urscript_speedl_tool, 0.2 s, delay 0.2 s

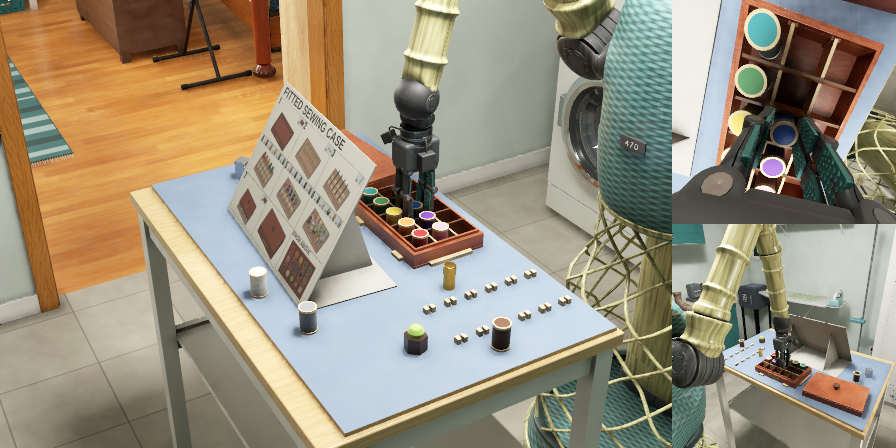R 134 962 1688, 0 100 0, 88 0 47, 35. Base. Camera 1032, -1 51 86, 100 3 0

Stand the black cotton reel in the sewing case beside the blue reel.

speedl(in_tool([0.003, -0.001, -0.079, 0.00, 0.00, 0.00]), a=5)
rq_move(175)
set_base([0.000, 0.000, 0.00])
